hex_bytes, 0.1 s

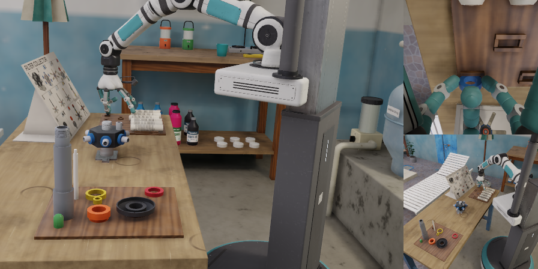R -353 457 1923, 0 100 0, -73 0 -69, 92, tips 0 -119 127, 110 -36 130, 14 18 147, 13 -17 93, -22 -8 147. Base. Camera 482, 2 27 96, 100 -6 0

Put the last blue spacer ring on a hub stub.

80080080080080080082580080080080080080080080080080080080080B80F7F4800800800
